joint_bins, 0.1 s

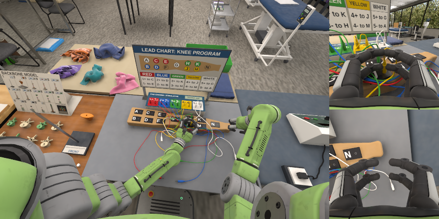R joints 24 -23 67 66 43 -117 116, 491 -365 869, 25 -4 -97, -18 -98 0, 19, tips 18 -18 131, 18 18 131, -18 18 130, -18 -18 131. L joints -43 0 -10 86 49 26 30, 526 -115 849, 90 -43 0, -43 -90 0, 0, tips 18 6 132, 18 -5 132, -18 -9 131, -18 11 131. Torso joints 708. Base. Camera 106 6 1545, 57 7 -82, 11 -99 0

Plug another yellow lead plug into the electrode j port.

128 128 128 128 128 128 128 38 128 128 128 128 128 128 128 128 128 128 128 128 128 128 128 128 128 128 128 1 128 138 133 128 115 136 128 117 135 128 138 135 128 128 128 128
